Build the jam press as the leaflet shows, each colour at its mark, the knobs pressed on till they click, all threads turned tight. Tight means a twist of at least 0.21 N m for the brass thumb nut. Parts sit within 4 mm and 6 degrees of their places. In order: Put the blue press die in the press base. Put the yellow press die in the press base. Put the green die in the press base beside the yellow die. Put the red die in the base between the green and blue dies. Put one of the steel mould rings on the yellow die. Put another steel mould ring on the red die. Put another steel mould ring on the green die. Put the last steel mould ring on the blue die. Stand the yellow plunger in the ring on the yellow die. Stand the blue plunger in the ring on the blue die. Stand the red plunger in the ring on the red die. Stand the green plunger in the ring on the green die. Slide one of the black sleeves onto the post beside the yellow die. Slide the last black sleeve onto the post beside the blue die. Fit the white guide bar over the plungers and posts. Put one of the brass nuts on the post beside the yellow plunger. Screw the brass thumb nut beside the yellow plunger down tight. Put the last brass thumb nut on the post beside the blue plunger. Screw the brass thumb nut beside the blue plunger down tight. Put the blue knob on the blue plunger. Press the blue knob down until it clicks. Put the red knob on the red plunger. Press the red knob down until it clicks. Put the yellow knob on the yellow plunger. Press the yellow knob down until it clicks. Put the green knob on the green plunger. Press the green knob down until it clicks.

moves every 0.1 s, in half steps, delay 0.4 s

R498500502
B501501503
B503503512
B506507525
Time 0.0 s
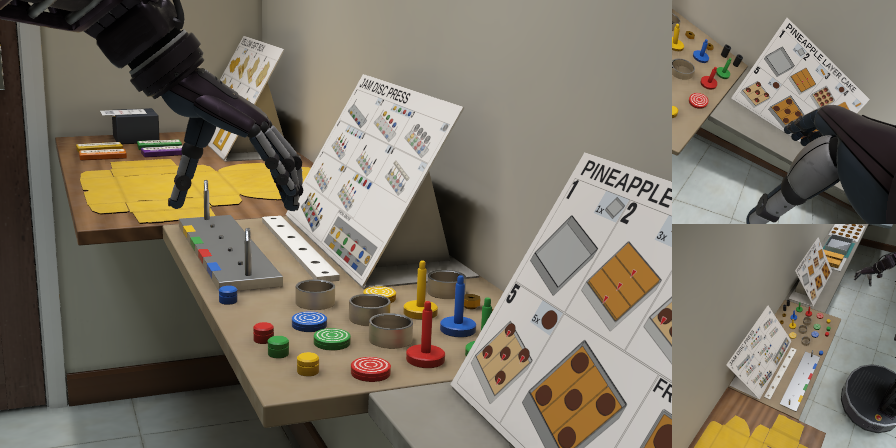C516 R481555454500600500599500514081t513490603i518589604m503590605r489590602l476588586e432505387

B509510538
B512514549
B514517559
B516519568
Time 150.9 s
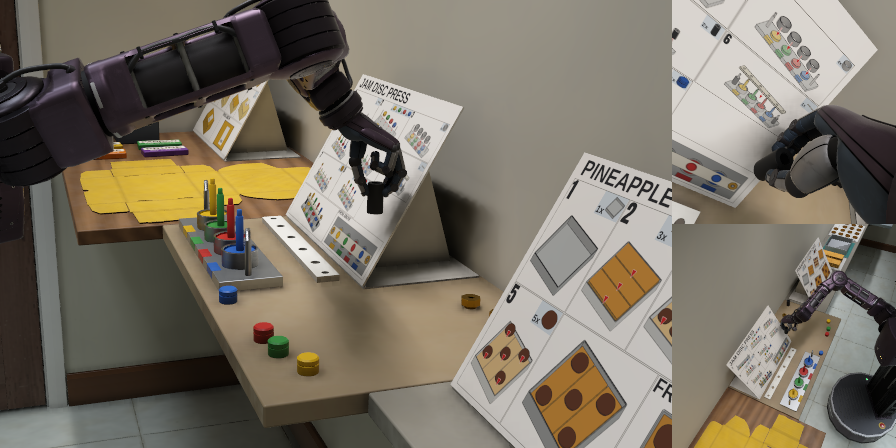C516 R514584586500600500598500520016t512526604i521555605m505554605r492535548l482534544e491523513

R411496583500470500500
R409498583500470502500i498490497r500501499l500501499
R409500583502470500500e457506570
R409498583502470500500e453506568
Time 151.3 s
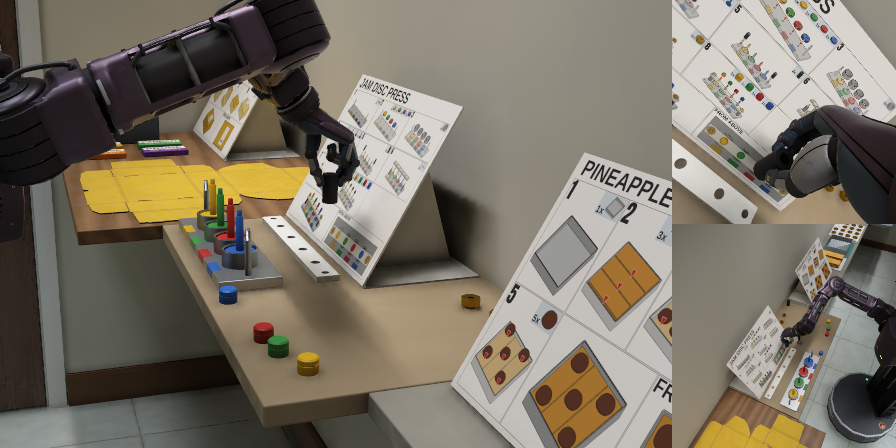C516 R497584602501600500592499539016t512526604i521555605m505554605r492535548l482534544e487523526

R411498583502470500500e453516566
R411498581500472500500
R411500583500470500500
R409500583502470500500
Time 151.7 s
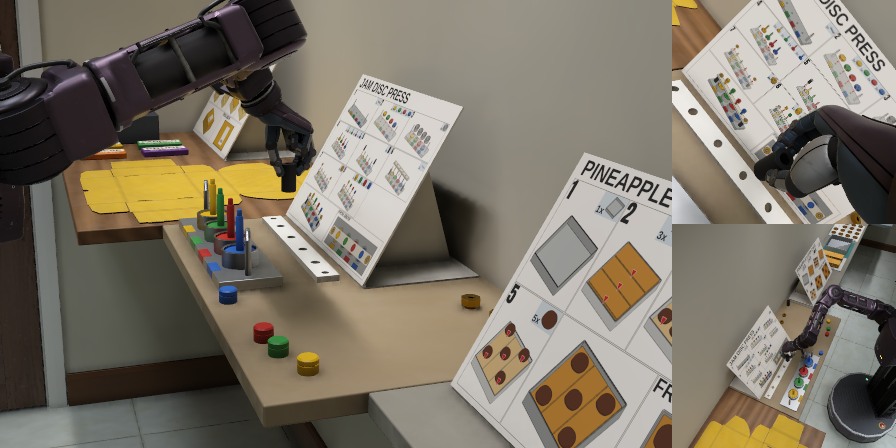C516 R481584618500600500582500557016t512526604i520555605m505554605r492535547l482535543e479523539

R409500583502470500500
R413500579502472500500e433546557
R421502573502474500500e434558555
R437508557502480500500e444556542
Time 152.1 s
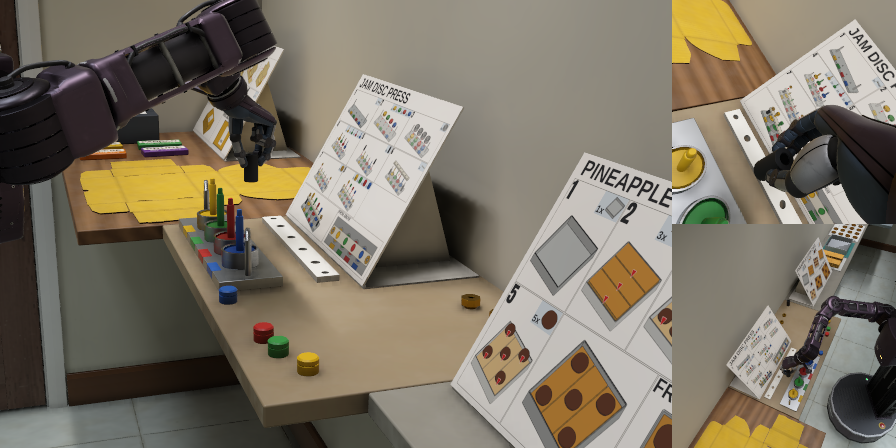C516 R464584635500600499570501572016t512526604i520555605m505554605r492536547l482535543e469527552

R460510538502486498500e458538528
R478510518502492498500e478522514
R492504506
R498502500
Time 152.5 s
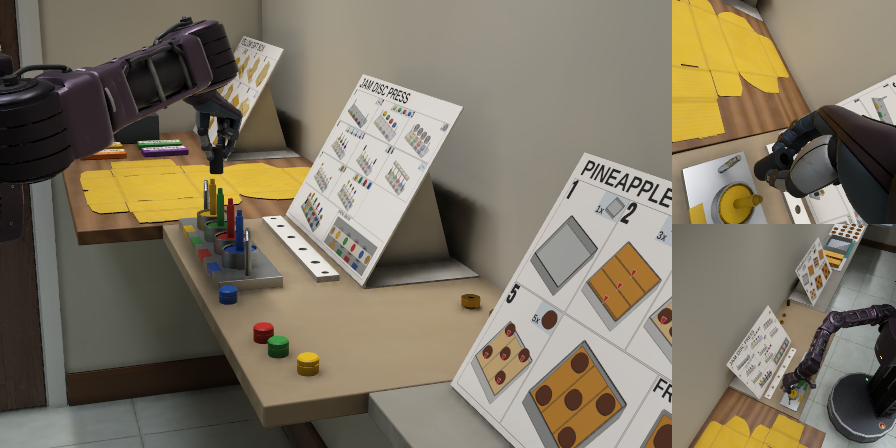C516 R448584650500600500555501583016t512526604i520555605m505554605r492536547l482535543e456535564

hold
hold
hold
hold
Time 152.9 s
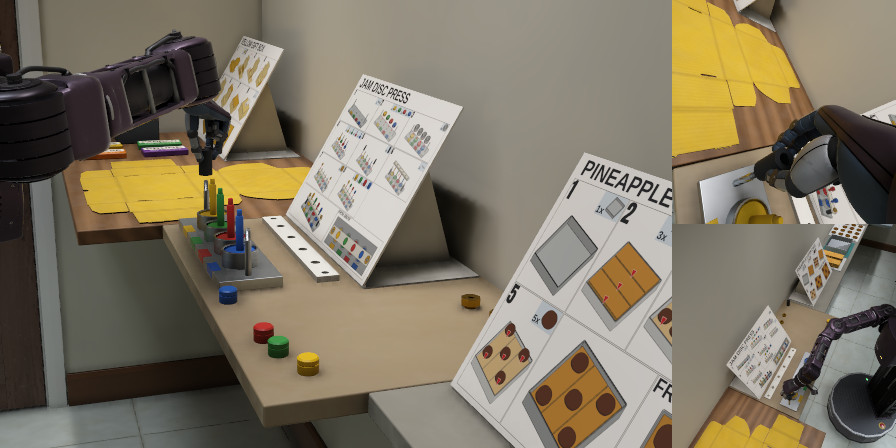C516 R444586653500600500551500586016t512526604i520555605m505554605r492536547l482535543e450541567

hold
R500500498
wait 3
R496502496
R496506496
R496514496
R498520498
R498528498t501515495m501493498e504528500
R498534498e504534500
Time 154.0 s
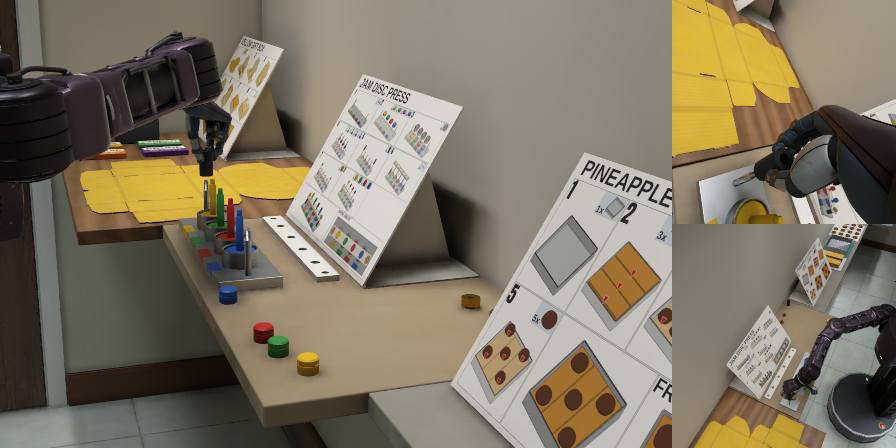C516 R444587653500600500551500586016t512526604i520555605m505554605r492536547l482535543e451541567

R498542498
R498546500
R498550500e496542500
R498550500
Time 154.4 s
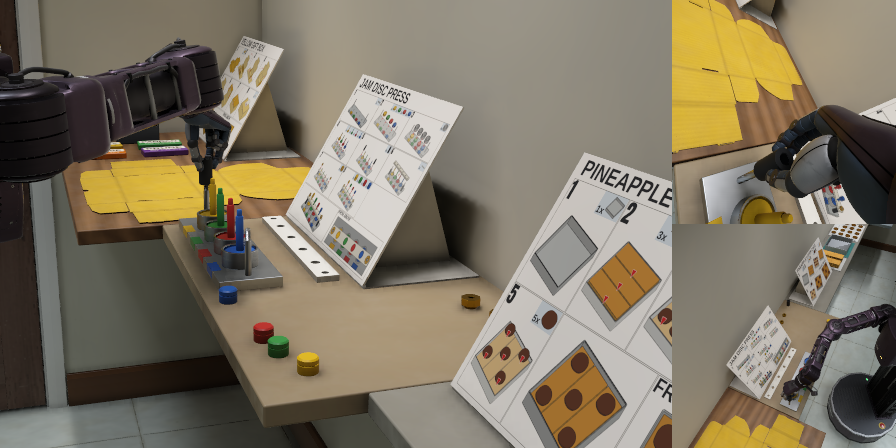C516 R444591653500600500551500586016t512526604i520554605m505554605r492536547l482535543e451543567

R498546498
R498534498
R498520498
hold
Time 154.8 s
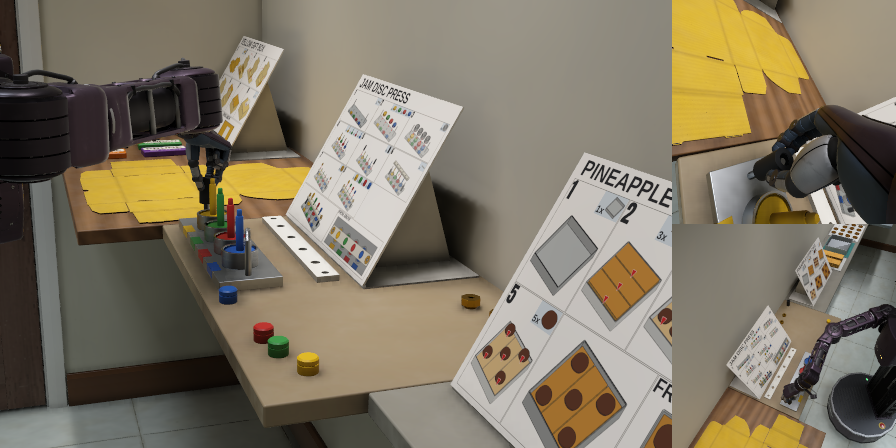C516 R444600653500600500551500586016t512526604i520554605m506554605r492536547l482535543e451550567

hold
hold
Rt501508498i499495499m500497499
R498496498t501500500i500499500m500499500
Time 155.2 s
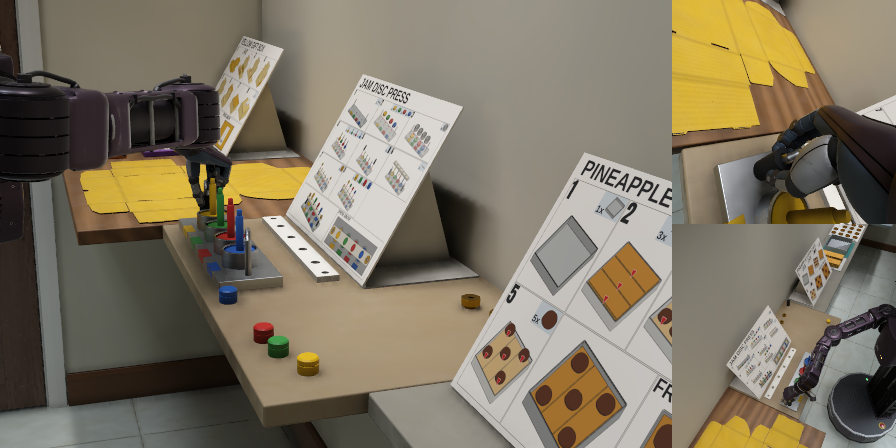C516 R444607653500600500551500586016t512526604i520554605m506554605r492536547l482535543e451555567

Rt500498500i500502500m500502500
R498492498t500496500i500504500m500504500
R498478500t500491500i500510500m500510500r500500501l500500501
R500460498500504500500t500491500i500508500r500499505l501498502
R508436490500512500500t501494500m499505500r500499504l500498504
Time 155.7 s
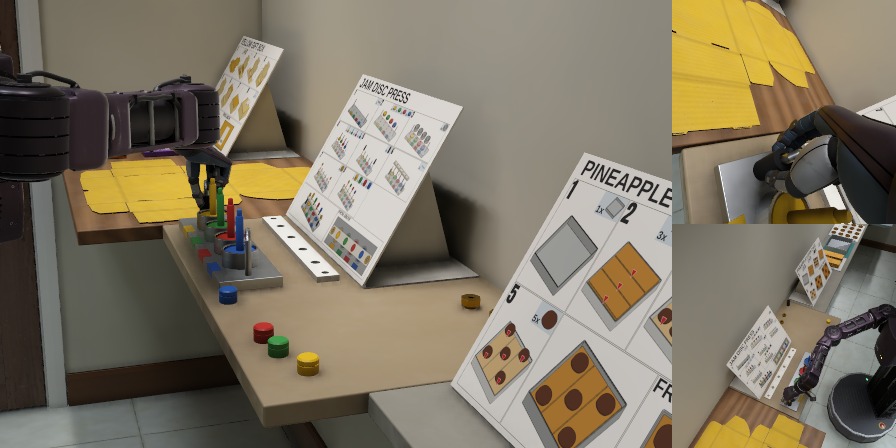C516 R444606653501600500551500586018t512524605i520555605m506555606r492536547l482535543e451556567

R520420478500522500500i500501500l500499503
R538416458500528500500r500498503e542444478
R555428440500530500500l500501503e558430465
R571446425498530500500e568424451
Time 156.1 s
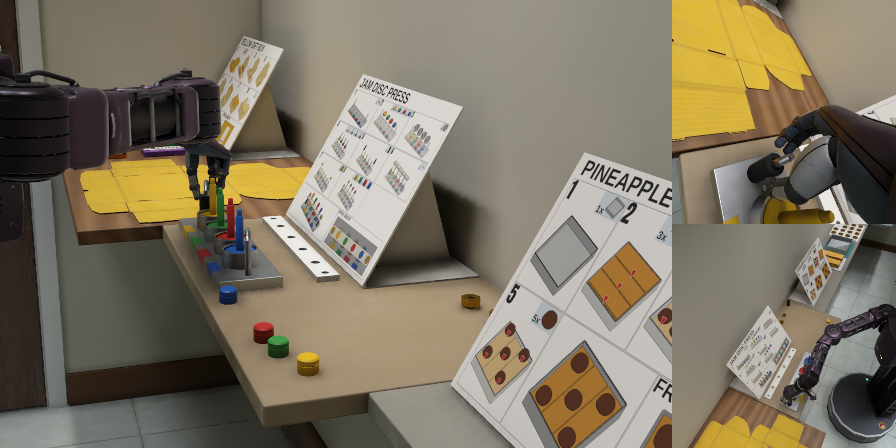C516 R444601653500600500553500585036t512516604i520564605m506564606r492535550l482534544e451554567

R581464417498532500500r500501503l501499503e565418443
R585480411498532500500e561424437
R587490409498534500500r500501501e551426434
R587498409498534502500e543434434
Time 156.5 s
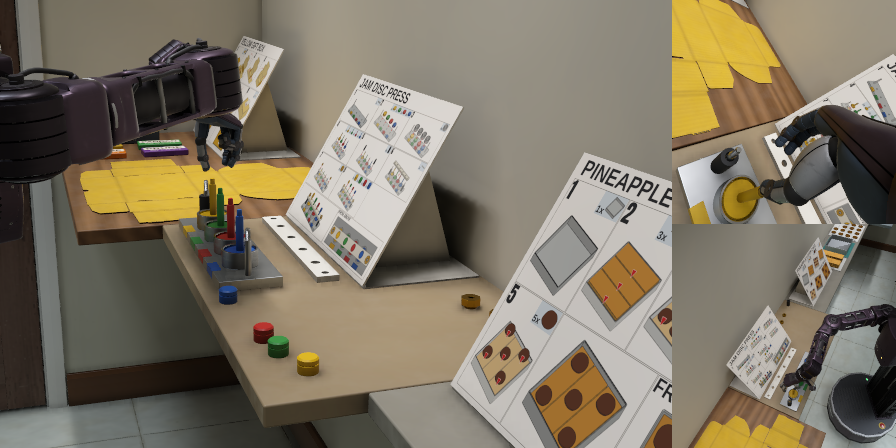C516 R452587644501600501567499574037t513515604i520564605m505565606r492533553l482534548e459543563

R587500409498534502500e535438434
R587500409498532500500e535452434
R585498409498532500500e537468434
R587498409498532500500e541484432
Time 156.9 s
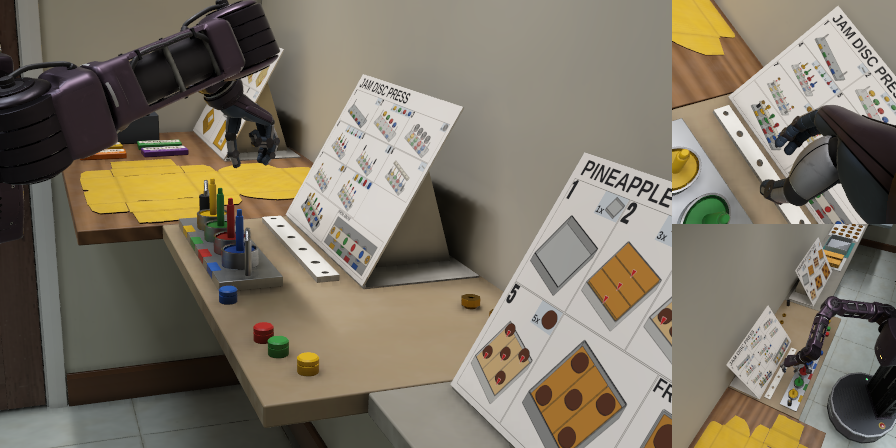C516 R468583628501600501581499558037t513514604i520564605m505565606r492534555l482533550e470529552

R585500409498534500500e539492432
R585500411500534500500e537498432
R583498413500532500500e533500432
R585498411498532500500e531502432
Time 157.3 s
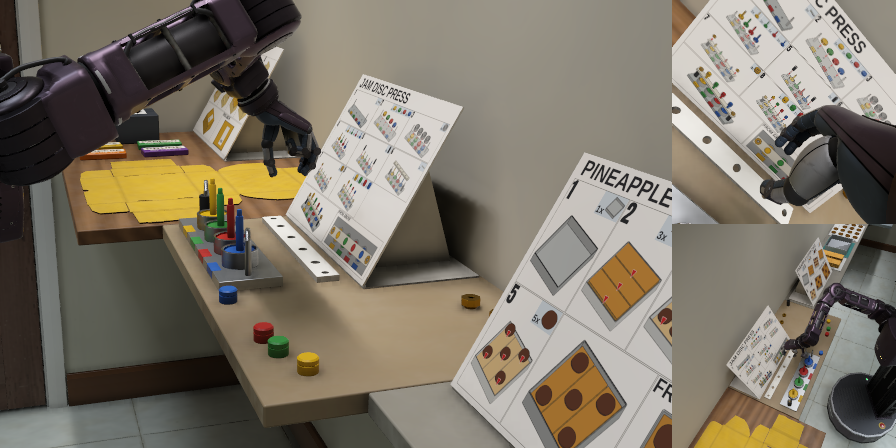C516 R485583610500600500592500540037t513514604i520564605m505565606r492534555l482533550e478519539

R585498411498532498500e527504434
R585500411498532498500e523506436
R583498413500532498500e519506438
R583498413500534500500
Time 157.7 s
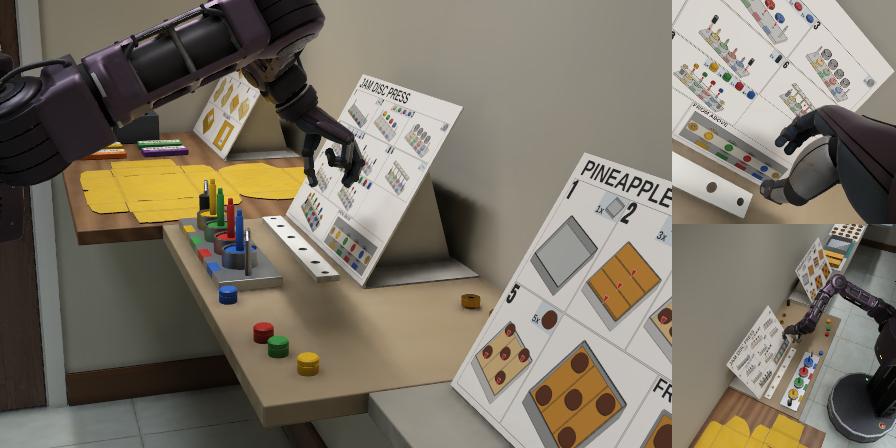C516 R502583593500600501598500519037t513514604i520564605m505565606r492534555l482533550e485518525

R585498413500534500500
R587498411498534500500
R585498411498532498500e510514452
R583498411500532498500e508512458
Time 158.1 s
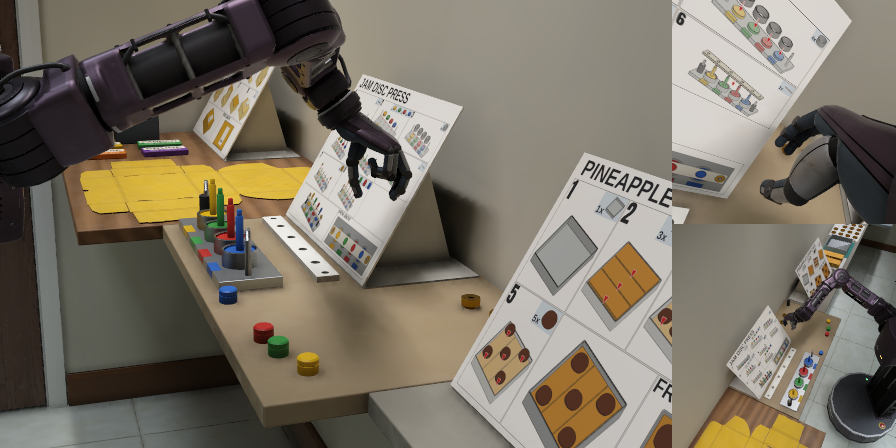C516 R519583576500600500600500497037t513514604i520564605m505565606r492534555l482533550e490519513

R583498411500532498500e506514464
R585500411500532500500e506518472
R585502413500532500500e508524480
R585506413500532498500e510530486
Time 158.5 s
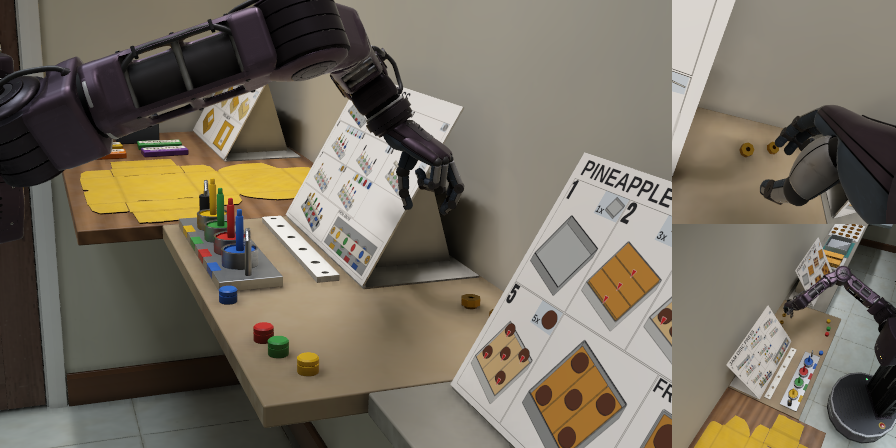C516 R536583559500600500597500476037t513514604i520564605m505565606r492534555l482533550e492522502

R583516413498532498500
R577532419498532498500
R569546427498530498500
R554562444500528498500
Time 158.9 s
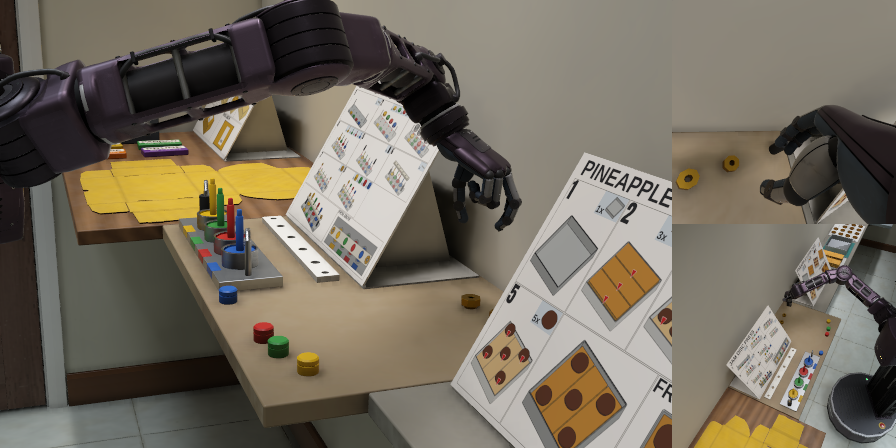C516 R552584542499600501589501455037t513514604i520564605m505565606r492534555l482533550e494525496

R536568462500524498500
R520564480500520498500
R508546492500514498500
R500526498
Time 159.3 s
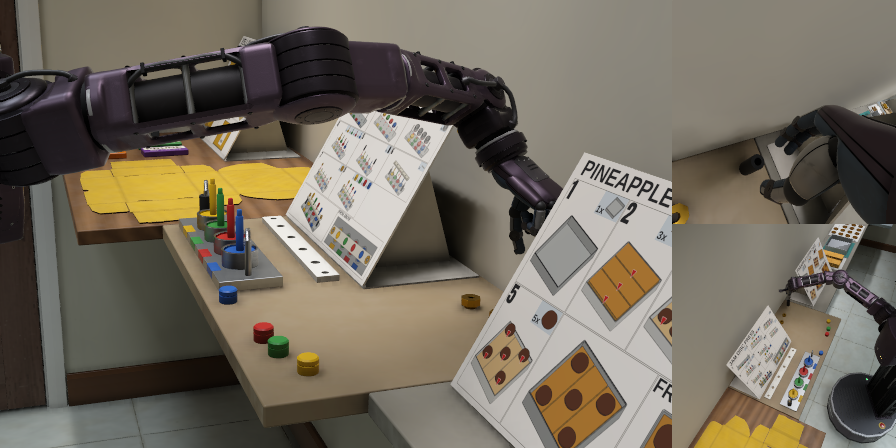C516 R567590526499600500578500438037t513514604i520564605m505565606r492534555l482533550e496533498

hold
hold
hold
hold
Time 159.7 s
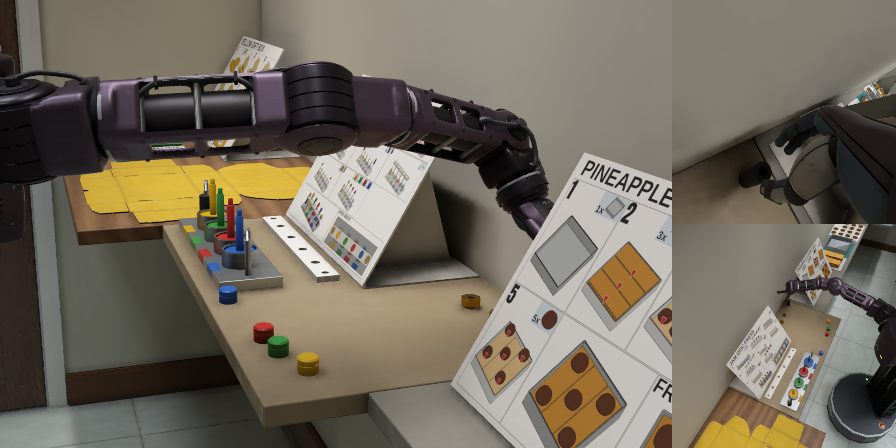C516 R571602522500600500570500429037t513514604i520564605m505565606r492534555l482533550e497543504

hold
R496496502
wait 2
R496498500
hold
R496498500
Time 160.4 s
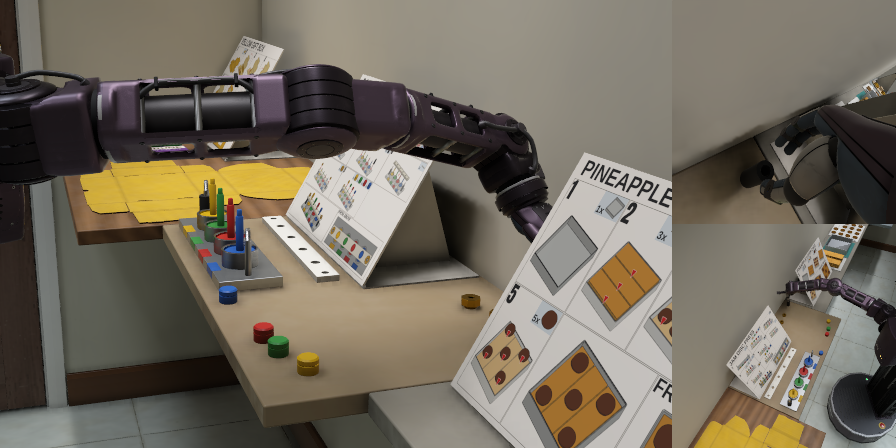C516 R571602522500600500570500428037t513514604i520564605m505565606r492534555l482533550e497544505

R496504500
R496512500
R496524500
R496532500
R496534500
R496528500
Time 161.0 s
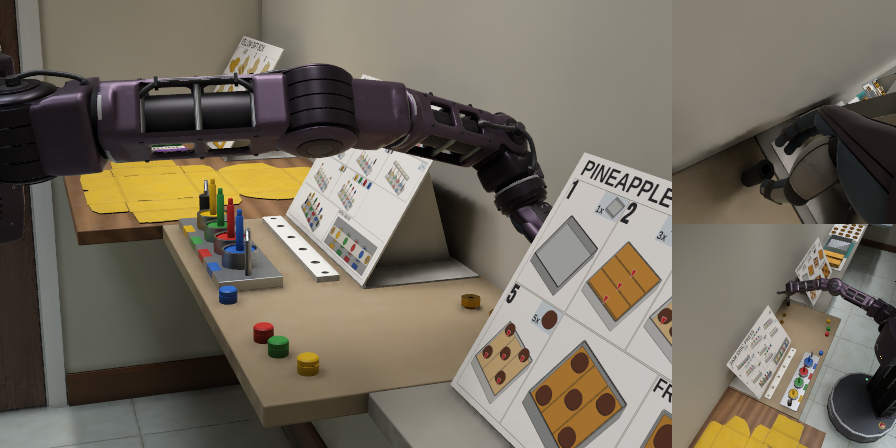C516 R571602523500600500570500428038t513514604i520564605m505565606r492534555l482533550e497543505

R496518500
hold
hold
R498498500
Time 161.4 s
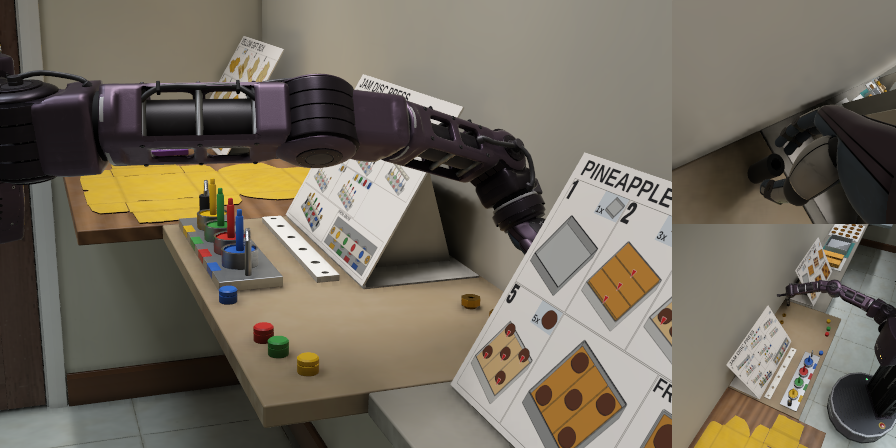C516 R571608523500600500570500428037t513514604i520564605m505565606r492534555l482533550e497547505

hold
hold
Rt500505500i500494500m500494500
R496498498
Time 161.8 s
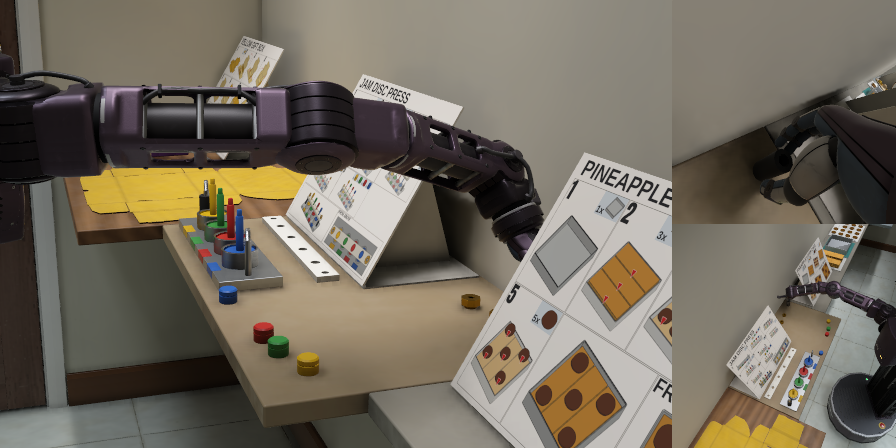C516 R571611523500600500570500428037t513514604i520564605m505565606r492534555l482533550e497548506

Rt500505500i500494500m500494500
Rt500504500i500494500m500494500
R498498500t500504500i500494500m500494500
Rt500504500i500494500m500494500
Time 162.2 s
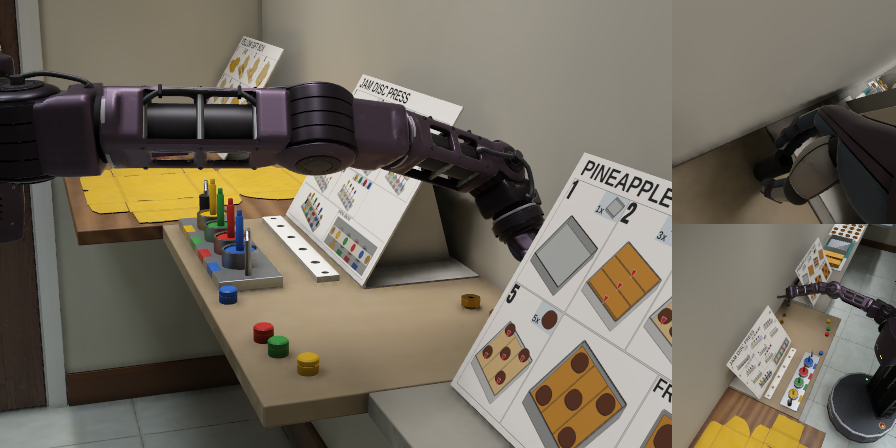C516 R571611523500600500570500428032t513517605i520561606m505562606r492534555l482533550e497548506

Rt500505500i499494500m500494500
Rt500499500i499499500
Rt500507498i499496498m500497498
Rt501514496i499494498m500495497r500500498l500500498
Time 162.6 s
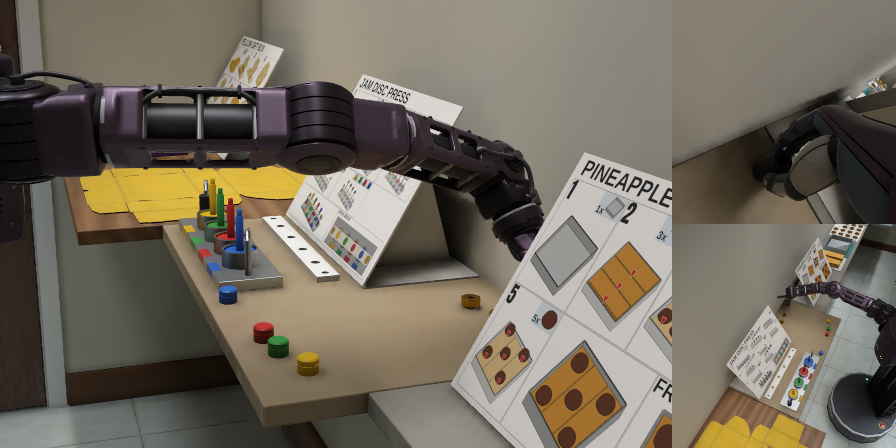C516 R571611523500600500570500428020t513522605i520554606m505554606r492534555l482533550e497548506

R496496500t502519494i499492497m500494496
R496480500500498500500r500500497l501500498
R496460500500494500500i498490497m499492497l501500498
R490434504500482500500t501516495r500500498
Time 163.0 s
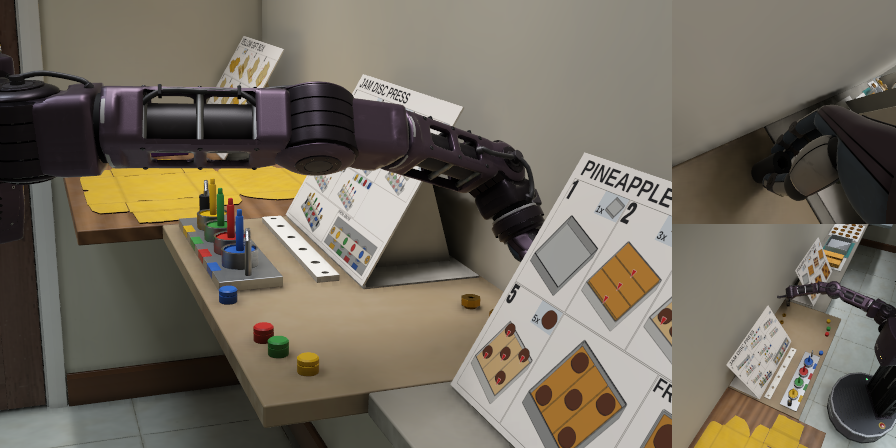C516 R571611523500600500570500428017t513522605i520552605m505551606r492534555l482533550e497548506

R480416508500470500500r500500498l500500498
R464410518500462500500
R448416526500460500500r500500498l500500498
R430430537500458500500
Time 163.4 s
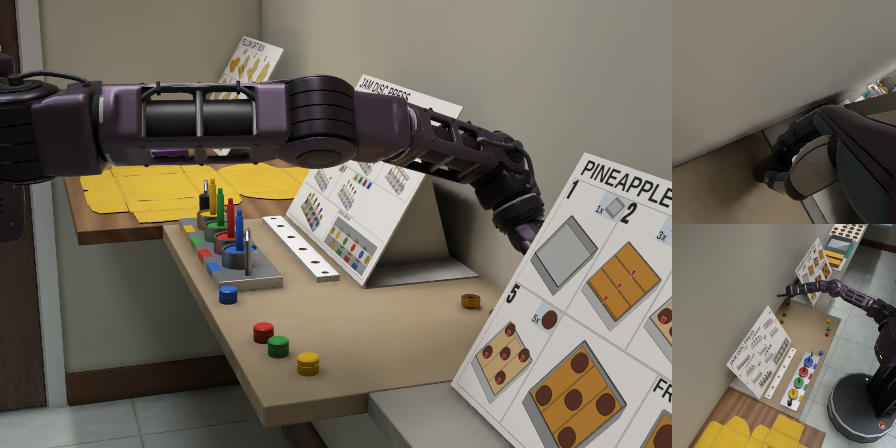C516 R571606523500600500572500430016t513524604i520552606m505551605r492534552l483533547e497546504

R418446543500458500500r500501498l500501498e487466440
R408466549500458500500e486476450
R404478549500458502500e490486462
R404490551500458502500r499501499l500501499e492496468
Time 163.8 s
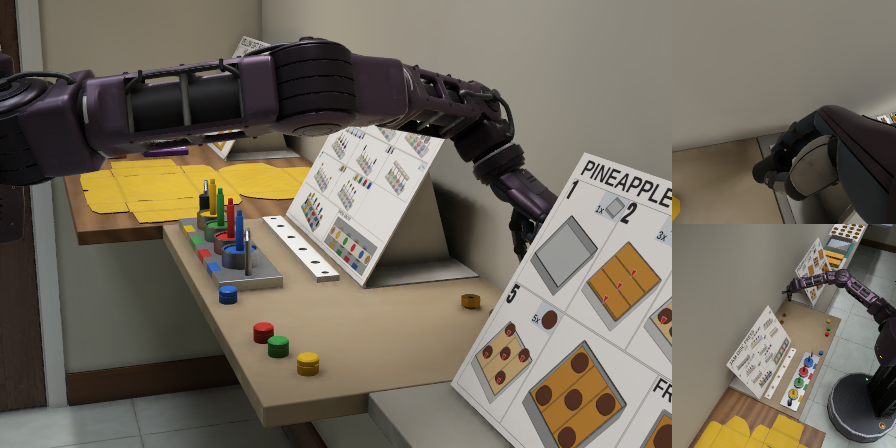C516 R564590527500600500587500450016t513523604i520552606m504551605r492533550l483533545e496536492

R404494551500458502500e494496478
R404500553500458502500
R402500553500458502500
R402502553500458502500
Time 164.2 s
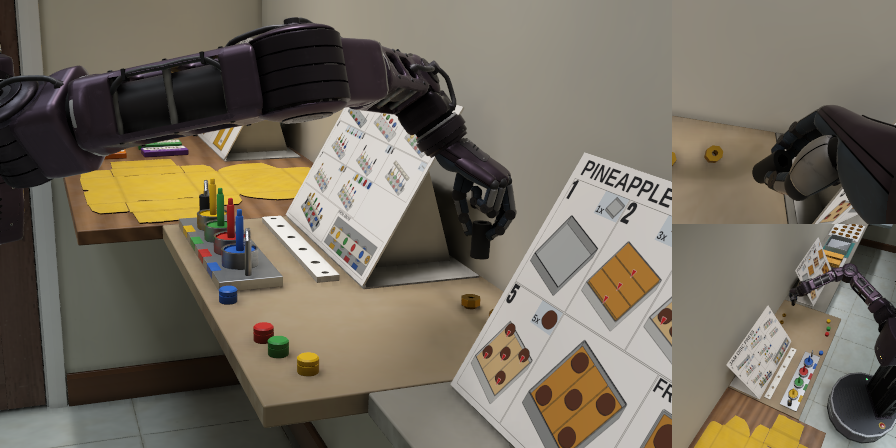C516 R547584536501600500597499476016t513523604i520552606m504551605r492534548l482534544e494531481

R404500553500458502500r500501499l500501500
R404500553500458502500e500486514
R404502553500456502500e500482520
R404502551500458502500
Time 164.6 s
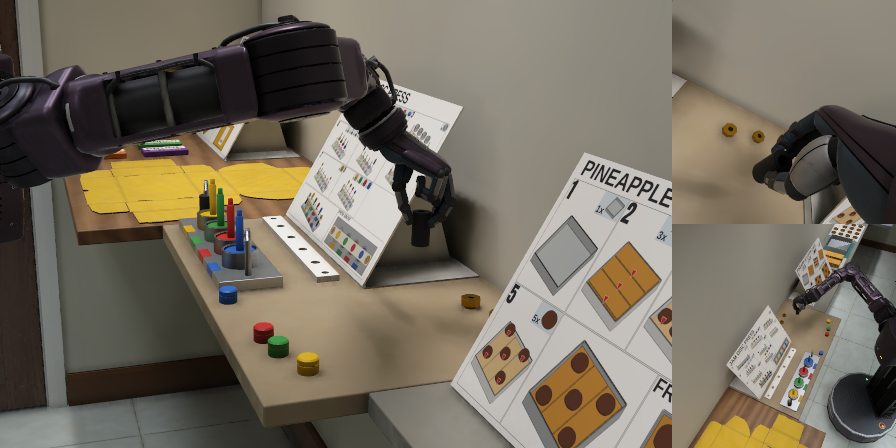C516 R528584546501600500600499504016t513523604i520552606m504551605r491535548l482534543e493530478

R404500553500458502500
R404500553500460502500
R402500553500464502500e500478550
R398502555500476502500e495470572
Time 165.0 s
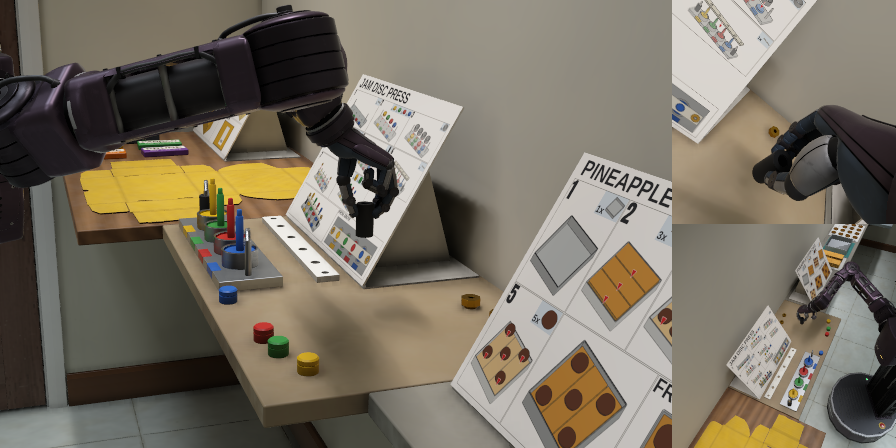C516 R510584556501600500595499532016t513523604i520552606m504551605r491536547l482535543e493528480

R395500557t500516496e485456596
R398504555e477450604
R410504547e467448598
R436508533e467460576
